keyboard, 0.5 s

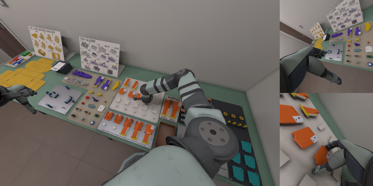R 69 736 463, 4 100 3, 30 -4 95, 74, tips 13 -5 104, 20 82 105, 5 82 105, -8 35 52. L -425 360 213, 0 100 0, 52 0 -85, 81, tips 13 10 103, 18 -89 104, 3 -89 105, -11 -90 102. Base. Head -31 54. Camera 749, 0 81 58, 100 0 0

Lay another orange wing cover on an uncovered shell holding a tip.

R> r3 q10 x1 thumb -1 0 0 ring 0 0 1
